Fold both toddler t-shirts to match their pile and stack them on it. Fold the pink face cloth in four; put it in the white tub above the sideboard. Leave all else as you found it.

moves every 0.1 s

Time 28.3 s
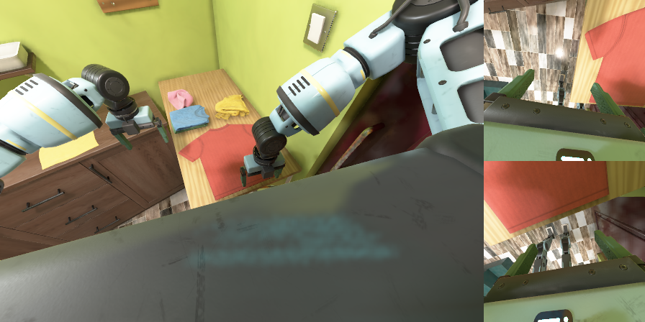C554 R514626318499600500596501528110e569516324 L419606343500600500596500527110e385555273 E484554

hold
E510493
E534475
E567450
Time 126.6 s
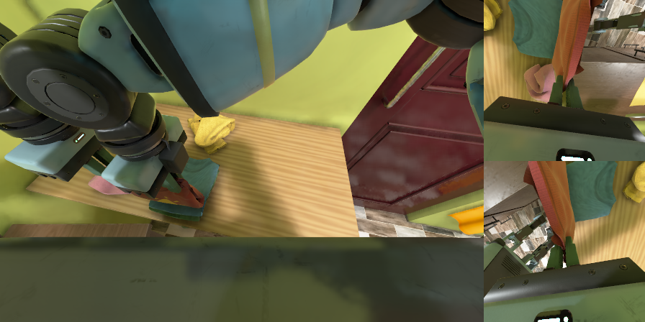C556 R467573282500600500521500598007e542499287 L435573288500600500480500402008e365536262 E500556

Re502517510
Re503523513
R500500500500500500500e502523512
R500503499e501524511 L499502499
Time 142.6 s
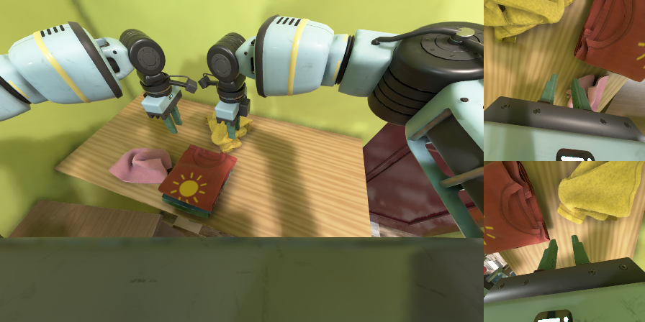C556 R493594338500600500533500594028e561530300 L447594344500600500479500402028e393536290 E500556

R517500500500504500500 L500500500 B501497521
R515500499500504500500e515496499 B501497520
R513500498499504500500e512495499 B501497518
R512500499499503500500 B501498516
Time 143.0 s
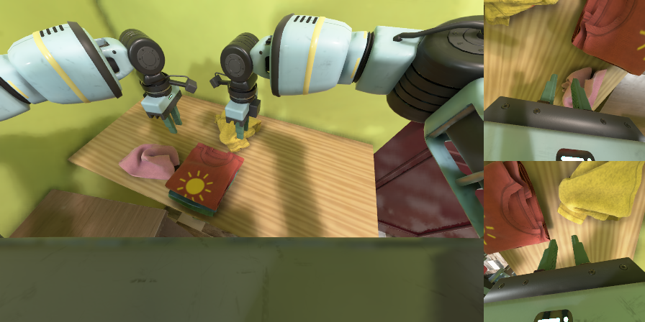C556 R500594337500600500539500592028e567529300 L447594344500600500479500402028e393536290 E500556

R510500500500503500500 B501498513
R507500499 B501499510
R505500499500501500500 B500499507
R503500500
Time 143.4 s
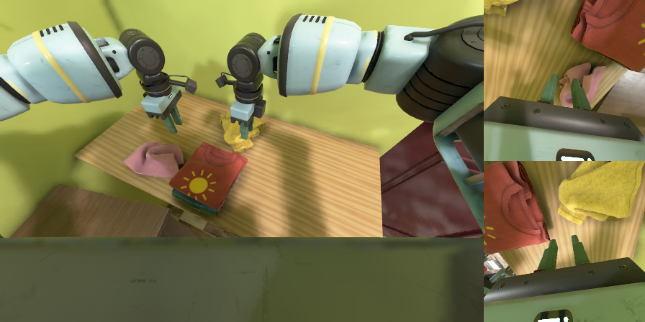C556 R502594337500600500541500591028e570528300 L447594344500600500479500402028e392536289 E500556

hold
hold
hold
R500500500500501500508
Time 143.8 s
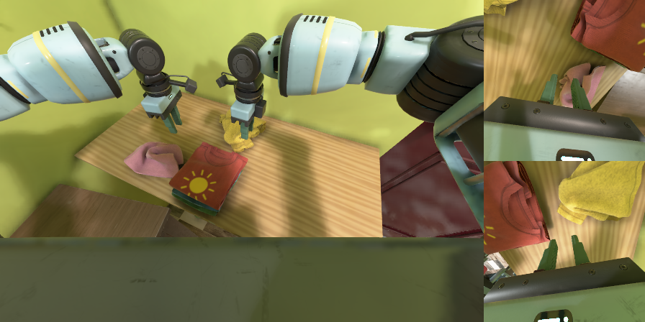C556 R502594337500600500541500591030e570528300 L447594344500600500479500402028e392536289 E500556

R501500500500504500500
R502500501500507500500
R502500502500509500500
R502500502500510500500
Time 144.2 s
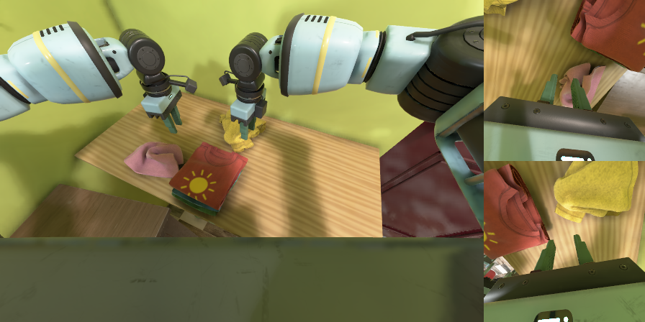C556 R503594338500600500551500586036e570528300 L447594344500600500479500402028e392536289 E500556

R502500501500511500500
R502500501500512500500
R502500502500512500500
R502500503500512500500
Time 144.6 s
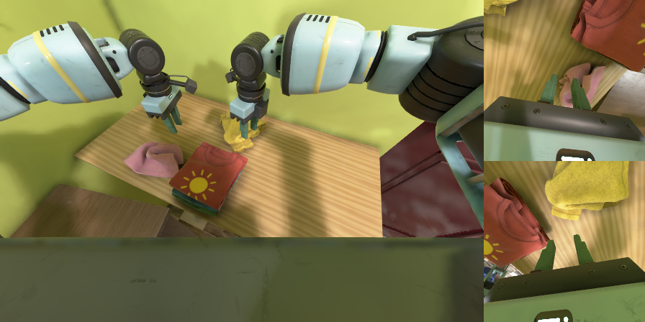C556 R504594338500600500565500576036e571528300 L447594344500600500479500402028e392536289 E500556

R502500502500513500500
R503500502500514500500e499496500
R503500502500514500500
R503500503501514500500
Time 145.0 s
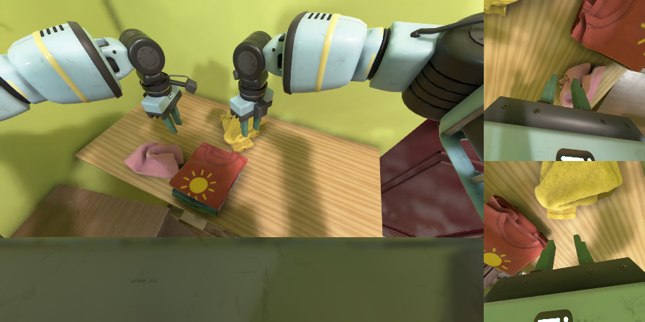C556 R505594339500600500578500563036e571527300 L447594344500600500479500402028e392536289 E500556

R503500503500515500500
R503500503500515500500
R503500503500516500500
R503500503500516500500
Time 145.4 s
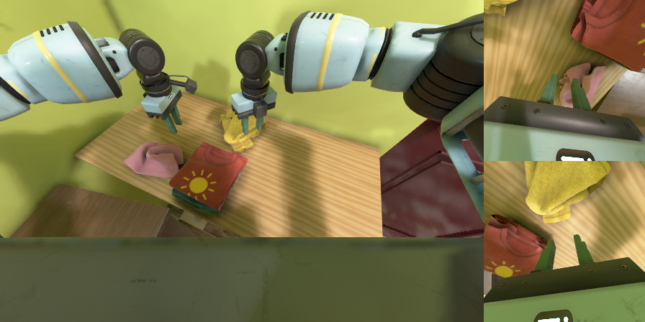C556 R506594341500600500591500541036e572527300 L447594344500600500479500402028e392536289 E500556

R503500504500516500500
R504500504500517500500e500495499
R504500504500518500500e500495499
R503499504501518500500
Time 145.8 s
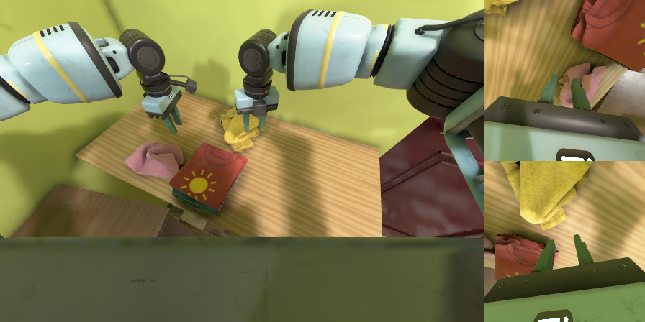C556 R508594342500600500599500516036e572526300 L447594344500600500480500402028e392536289 E500556

R503501504500518500500
R504500505500518500500
R504500505500518500500
R503500505500519500500
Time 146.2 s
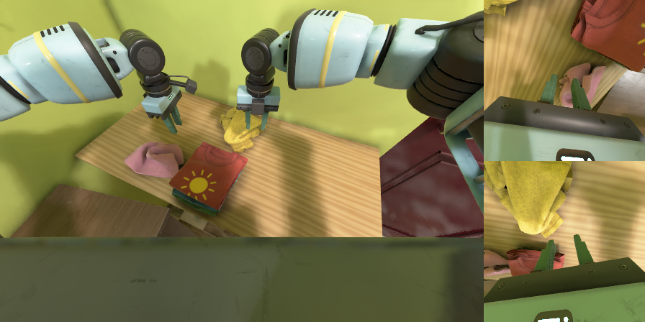C556 R510594344500600500599500488036e572526300 L447594344500600500479500402028e392536289 E500556

R503500505500519500500
R503500505500519499500
R504500505500519500500e499495499
R503500505501519500500
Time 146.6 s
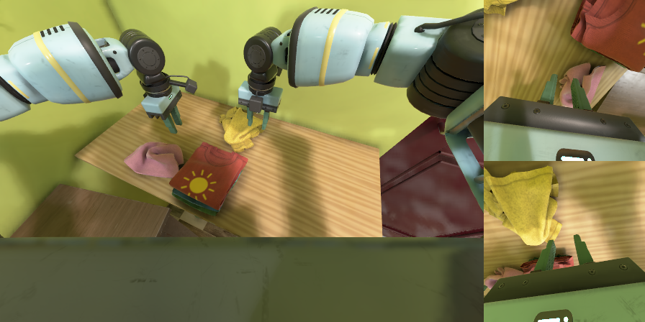C556 R511594347500600500592500460036e571526300 L447594344500600500479500402028e392536289 E500556

R504500506501518500500
R503501505500517500500
R502501504500511500500
hold
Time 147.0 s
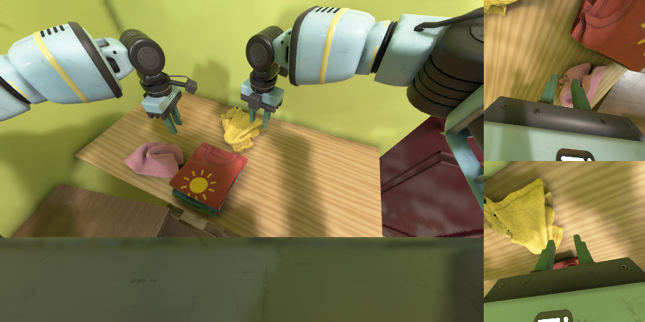C556 R512594349500600500582500442036e571525299 L447594344500600500479500402028e392536289 E500556

hold
hold
R502501503500507500500
R504502506500515500500
R504503507500519500500
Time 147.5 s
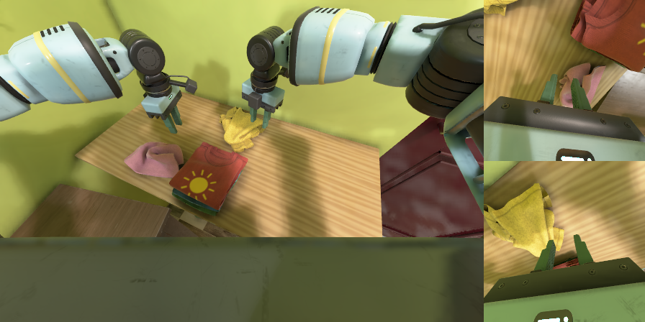C556 R513595350500600500575500434036e571526300 L447594344500600500479500402028e392536289 E500556

R504503508500519500500
R504503508500518500500
R505503509500518500500e496499500
R505503509500518500500
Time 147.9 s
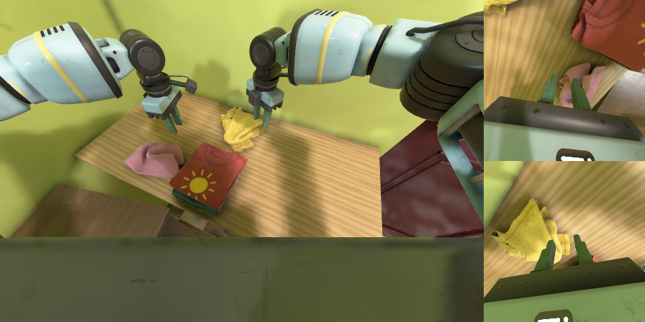C556 R515596353500600500554500416036e569527300 L447594344500600500479500402028e392536289 E500556

R505503509501518500500
R504504508501518500500
R504505508500517500500
R504504508500517500500
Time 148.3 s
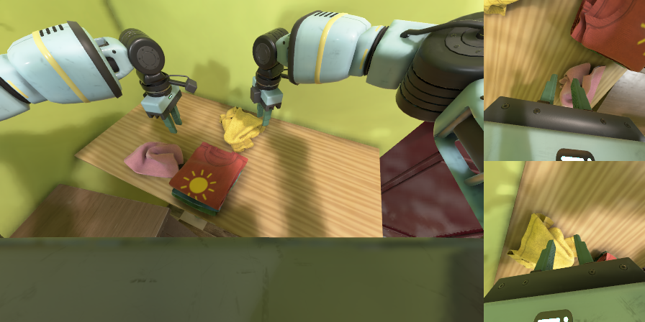C556 R517598357500600500530500405036e568528300 L447594344500600500479500402028e392536289 E500556

R504504507500517500500
R504505507500517500500
R504505507500516499500
R503504506500515499500
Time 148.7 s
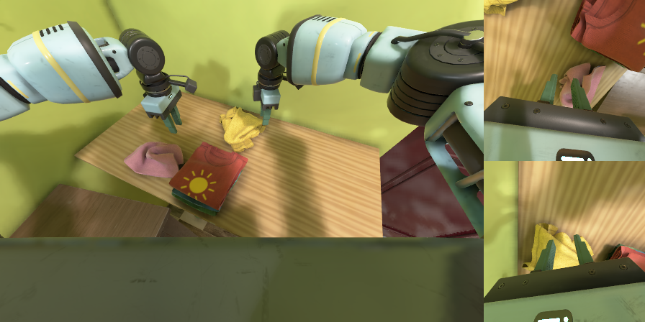C556 R518600360500600500505500400036e566530301 L447594344500600500479500402028e392536289 E500556

R502504505501515500500
R502504505501515500500e497501500
R502504505500515500500e494500500
R502504504500514500500
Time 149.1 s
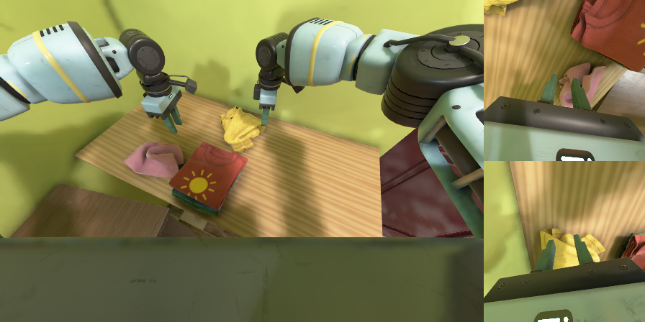C556 R519601362500600500482500402036e564531301 L447594344500600500479500402028e392536289 E500556

R502504503500513500500
R502504503500511500500
R501504503500508500500
R501504502500505500500
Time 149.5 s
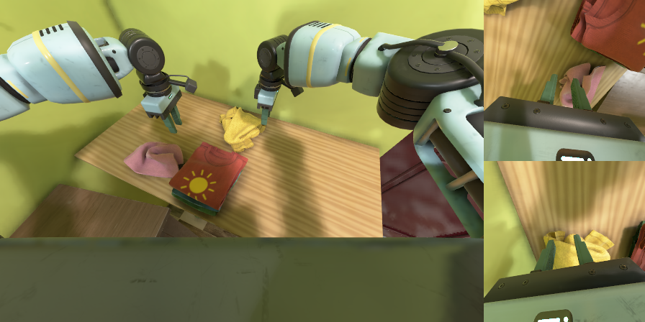C556 R520603363500600500467500406036e563532301 L447594344500600500479500402028e392536289 E500556

R501503502501503500500
R501504502501503500500
R501504502500503500500
R500504502
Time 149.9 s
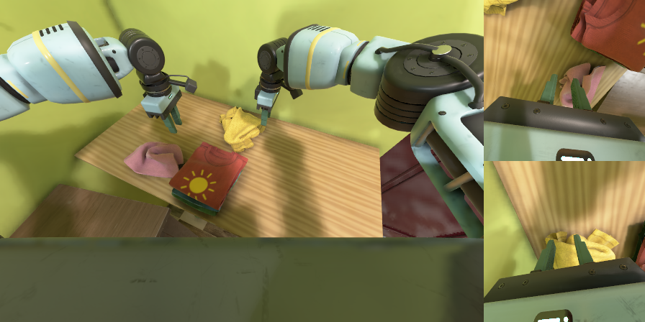C556 R520605364500600500462500408036e563534301 L447594344500600500479500402028e392536289 E500556

R500504501500502500500
R500504501500502500500
R501503501500502500500
hold
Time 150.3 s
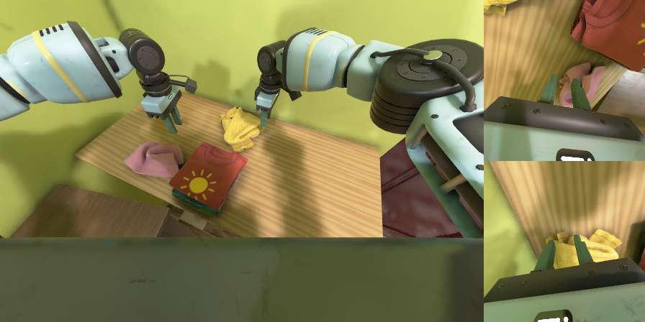C556 R520606365500600500459500409036e562535301 L447594344500600500479500402028e392536289 E500556

hold
R501501501500500501493
R503502502
R504503502501500501500
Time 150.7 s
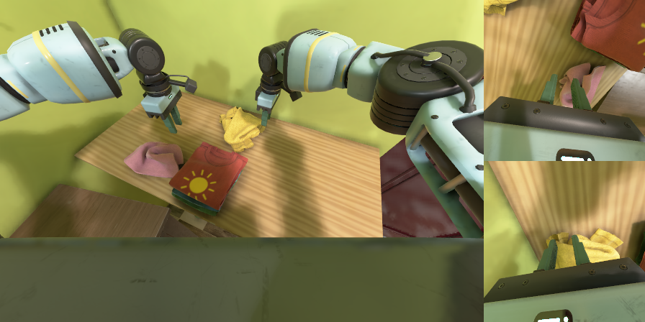C556 R521607365499600500459500409029e563535301 L447594344500600500479500402028e392536289 E500556

R504503502501500502500
R504503502501500502500
R504504503501500502500
R504506503501500502500
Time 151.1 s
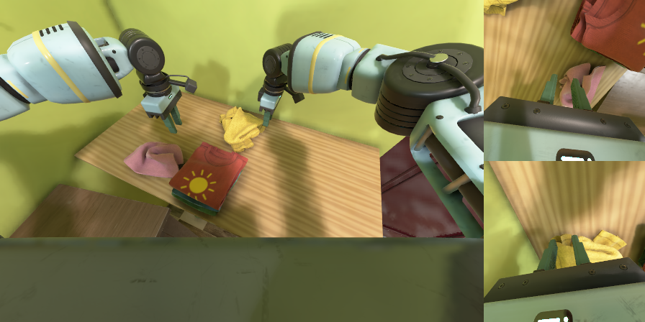C556 R523608366497600501459500409029e565536301 L447594344500600500479500402028e392536289 E500556

R504507503501500502500
R503507502501500502500
R502507502501500503500
R502508502501500503500
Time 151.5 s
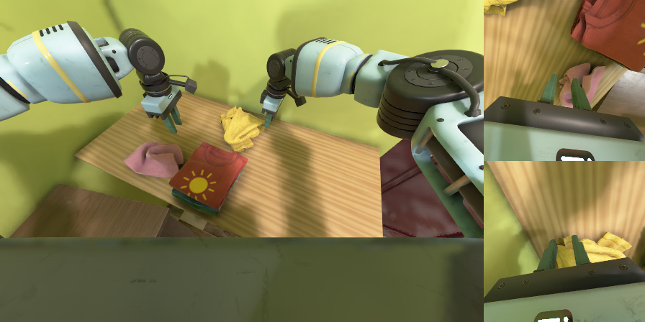C556 R524611367493600503459500409029e567538301 L447594344500600500479500402028e392536289 E500556

R501509501501500502500
R500511501501500501500
R500512501
R500512501
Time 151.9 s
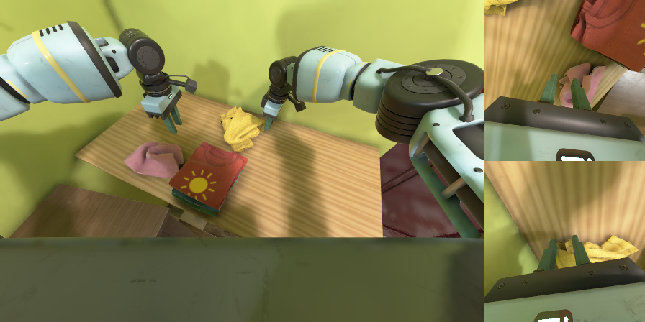C556 R525616368491600504459500409029e568541301 L447594344500600500479500402028e392536289 E500556

R500512501
R499510500
R498505501
R496502502
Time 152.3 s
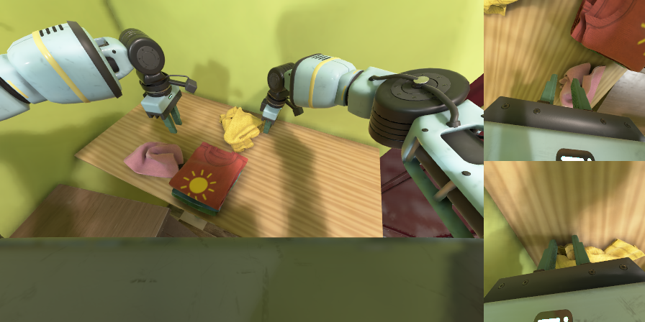C556 R524620368491600504459500409029e567544301 L447594344500600500479500402028e392536289 E500556

R494501503
R492501503
R492500503
R495500502
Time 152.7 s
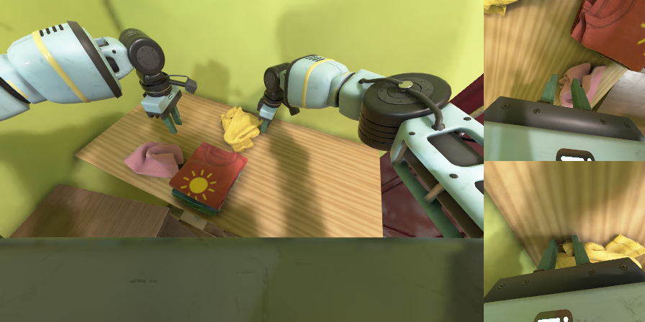C556 R521620369491600504459500409029e562546301 L447594344500600500479500402028e392536289 E500556

hold
R500500500500500501500
hold
R500500501500500500500
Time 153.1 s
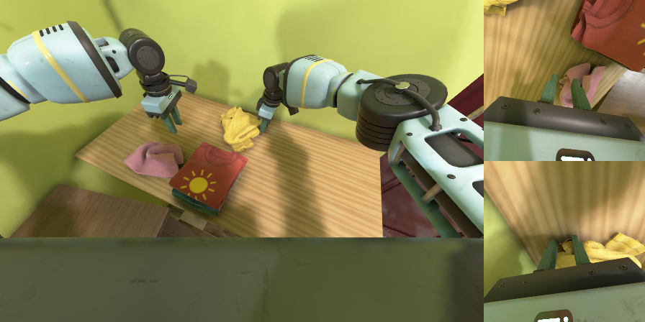C556 R521620369490599504459500409029e562546301 L447594344500600500479500402028e392536289 E500556

R500500501500500497500
R499500502499500494500
R498500502499500492500
R498501501499500492500
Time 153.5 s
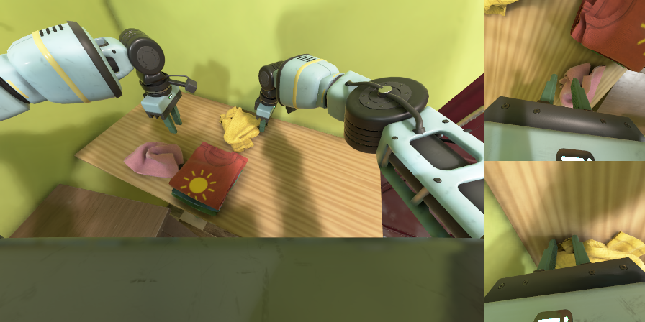C556 R520620370497600503459502409029e555547301 L447594344500600500479500402028e392536289 E500556

R500502500499500493500
R500504500499500495500
hold
hold
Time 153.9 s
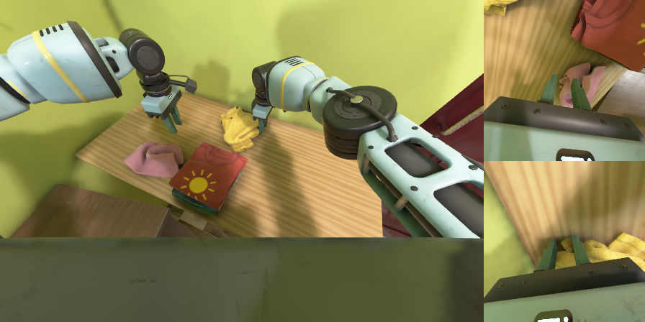C556 R520621370505600502459503409029e548550300 L447594344500600500479500402028e392536289 E500556

hold
hold
R502502499
R505502497
R507502495
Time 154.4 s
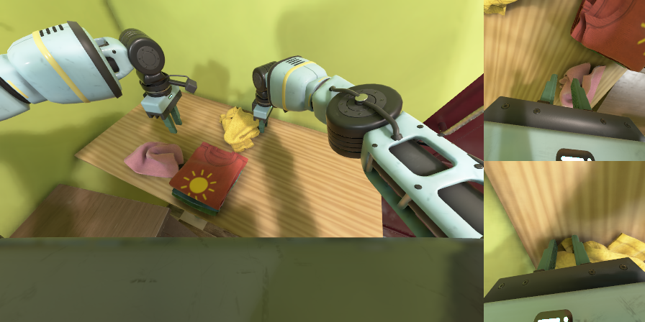C556 R521621369505600502459503409029e551549300 L447594344500600500479500402028e392536289 E500556

R508502494e519489503
R509502493e518488502
R510502493
R510502493
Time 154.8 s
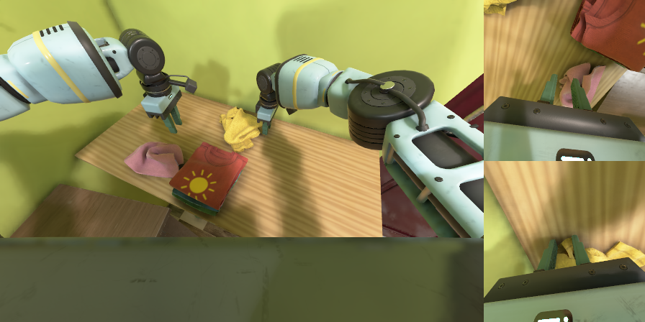C556 R524621367505600502459504409029e558544301 L447594344500600500480500402028e392536289 E500556

R510502492
R510502492
R509502493
R507502495
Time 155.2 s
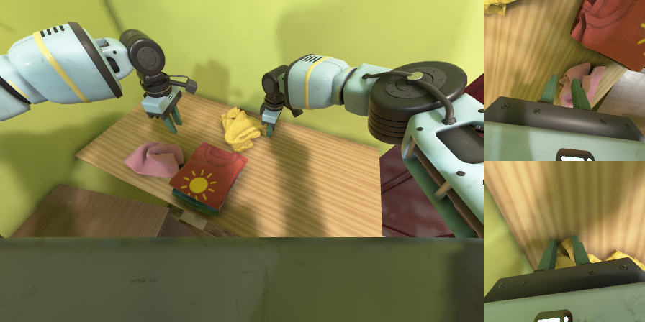C556 R527621365505600502459504409029e565541302 L447594344500600500479500402028e392536289 E500556

R506502496
R504502497
hold
hold
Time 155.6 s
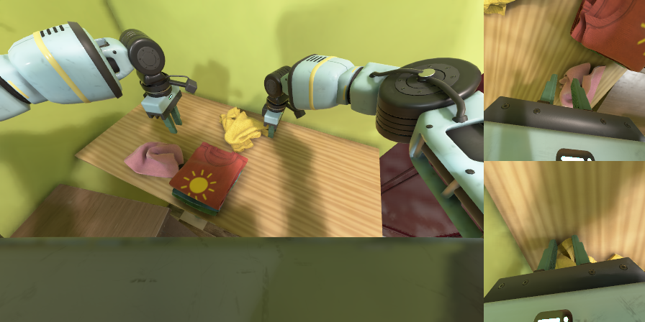C556 R529621363505600502459504409029e568540301 L447594344500600500479500402028e392536289 E500556

hold
hold
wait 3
R501502499500500500490
R501502499500500500490
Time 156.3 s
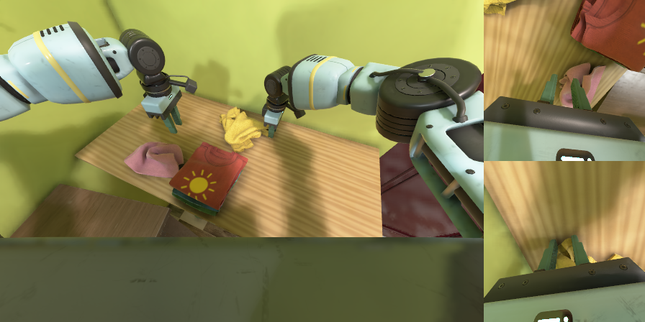C556 R529621363504600502459504409021e568540301 L447594344500600500479500402028e392536289 E500556

R501502500500500500494
hold
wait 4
R501502500500500500492
R501502500500500500492
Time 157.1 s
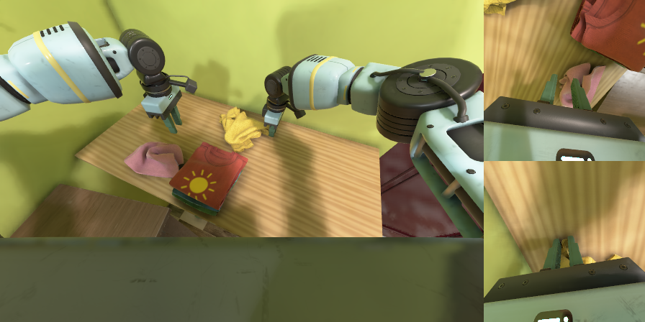C556 R529621363504600502459504409014e568540301 L447594344500600500479500402028e392536289 E500556

R501502500500501500493
R500502500500501500495
hold
hold
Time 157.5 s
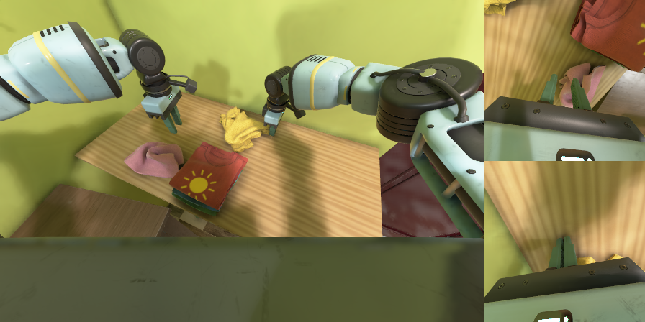C556 R529621363504600502459504409003e568540301 L447594344500600500479500402028e392536289 E500556

hold
hold
R504496497500497500500
R508490494500495500500
R511485493501494501500
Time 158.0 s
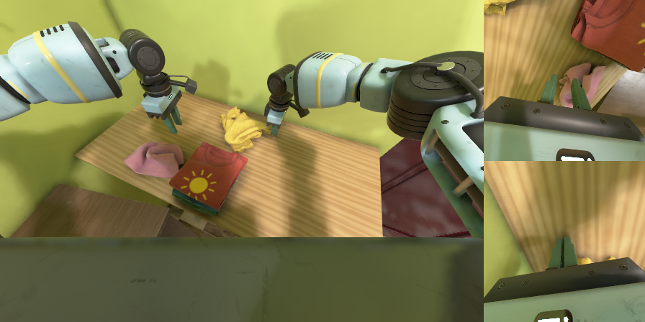C556 R531618361504600502463504407003e571538301 L447594344500600500479500402028e392536289 E500556

R511483492501494501500
R511482490501493501500
R512482490501492501500
R514480489501491500500e520479493
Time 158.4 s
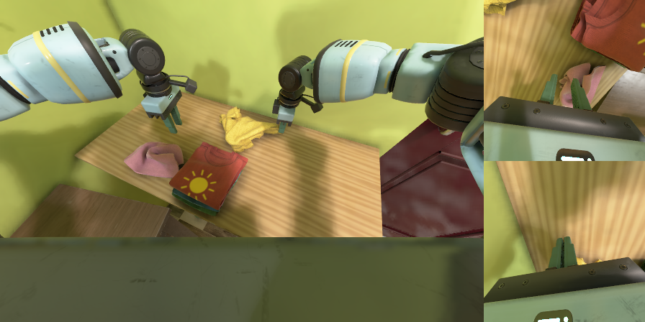C556 R537610357502600505474506404003e581531299 L447594344500600500479500402028e392536289 E500556

R514480489500490499500e519480491
R514479488501489499500
R514479488501489498500
R515478488501488498500
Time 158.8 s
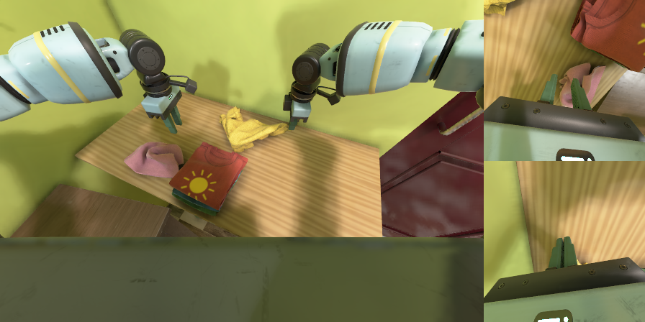C556 R543601352504600508490508401003e590523295 L447594344500600500479500402028e392536289 E500556

R515478487501488498500
R516478487501488498500
R516478487501487498500
R517478487502487498500e519485485
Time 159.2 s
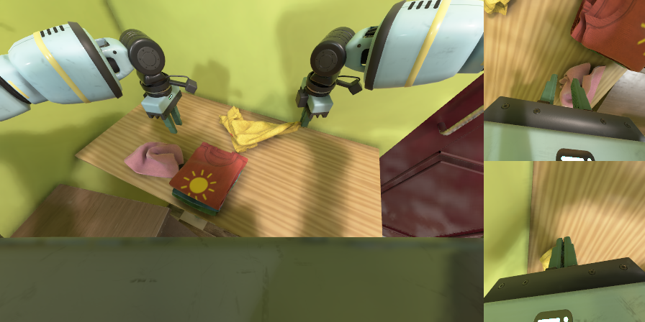C556 R550592347505599511509511401003e599517289 L447594344500600500479500402028e392536289 E500556

R517478487502487498500e519484483
R517479487501488497500
R517479487500488497500
R517480488500488497500
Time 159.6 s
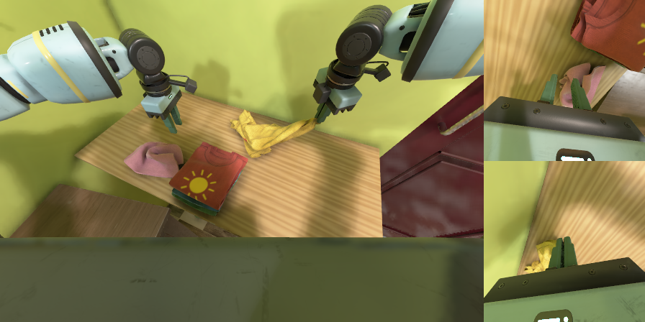C556 R557582341507599514527512405003e607511281 L447594344500600500479500402028e392536289 E500556

R517481488500488498500
R517482488501488498500
R516483489501489497500
R515484490500490497500e516504487
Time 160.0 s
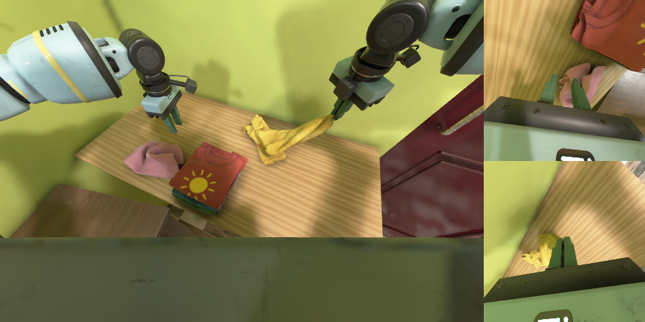C556 R564574336508598517544512411003e615509274 L447594344500600500479500402028e392536289 E500556

R515485490500490498500e516507488
R515487491500491498500
R513487492501492498500
R511489493500493498500
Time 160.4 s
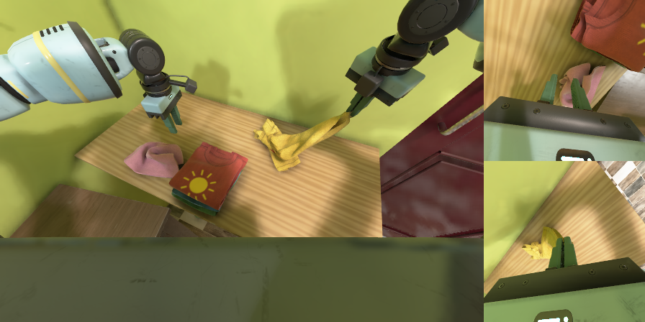C556 R570568332508598519555511417003e621511269 L447594344500600500479500402028e392536289 E500556

R509490494500494499500
R506495496500496499500
hold
R500500500
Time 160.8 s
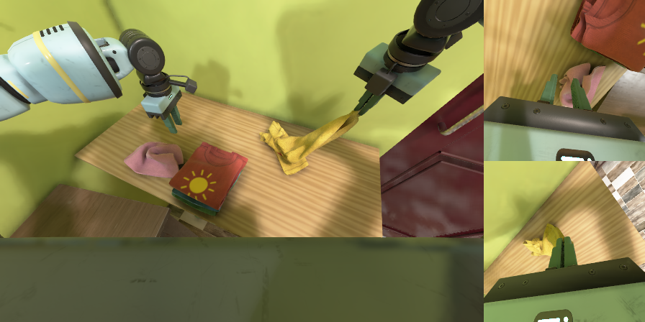C556 R573567331509598519559510420003e623511266 L447594344500600500479500402028e392536289 E500556

hold
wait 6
R500499500
R500494500e503505501 L500494500e500505499
R500485500501500500500e505509503 L500485500501500500500e501507498
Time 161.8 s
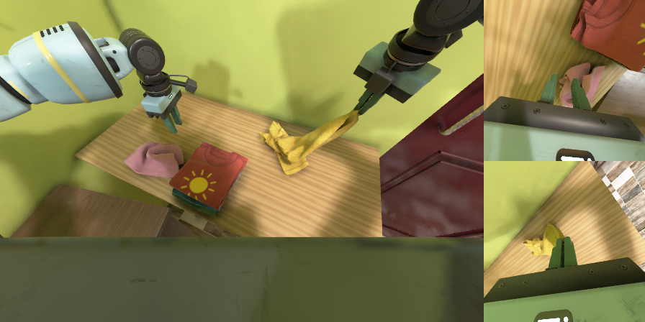C556 R573566331509598519559510420003e624512267 L447594344500600500479500402028e392538289 E500556

R500477500e504505502 L500476501e503501496
R500472500501500500500e501500502 L500471501501500500500e505495495
R500469499e499496501 L500469500501500500500e507491495
R500472499501499500500e498493499 L500472500e508489494
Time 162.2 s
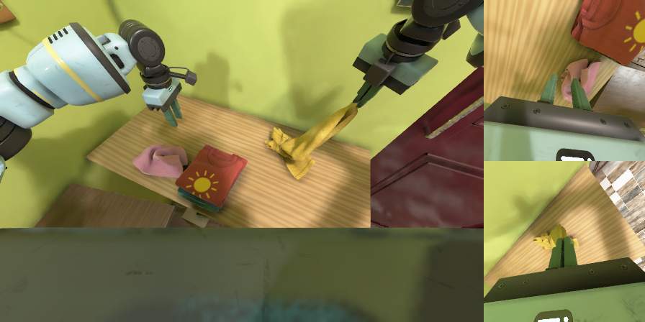C556 R573564336508598520559512420003e624523273 L447591350500600502480502402028e394546293 E500556

R500477500e497491498 L500477500e509487493
R500480500501500500500e495490497 L500480500501500500500e509486492
R500480500e494490496 L501481500e511486491
R500481500e491493497 L500482499500500500500e514488490
